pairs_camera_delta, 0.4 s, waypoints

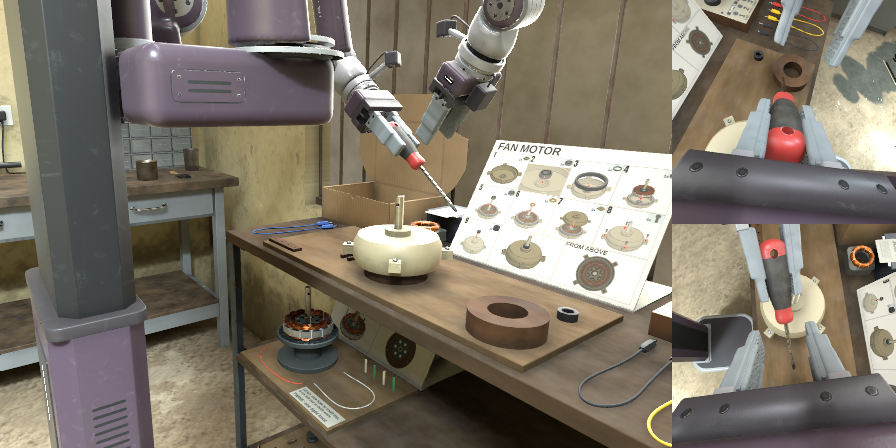R 165 -153 818, -31 63 72, 77 -28 58, 46. L 121 -140 885, 53 76 -36, -70 16 -70, 31. Base. Camera 352, 1 -97 -24

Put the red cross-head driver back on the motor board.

R: position x=-25 y=+40 z=+53 rotation rx=+0.3 ry=-0.3 rz=+0.8 | L: position x=+0 y=+0 z=+0 rotation rx=-0.1 ry=+0.0 rz=-0.1 grip=-9 | base forward=+0 left=+0 turn_left=+0.0
